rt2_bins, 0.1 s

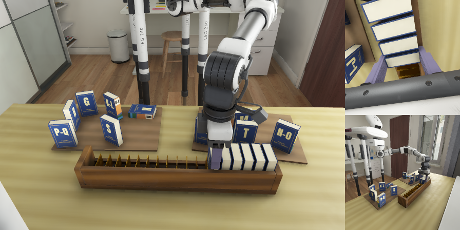R 840 -104 839, -1 0 -100, 94 -33 -1, 60. Base. Camera 1212 -307 1259, -78 21 -59, 27 96 -2

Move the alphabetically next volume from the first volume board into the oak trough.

0 128 128 128 128 128 129 132 128 128 128
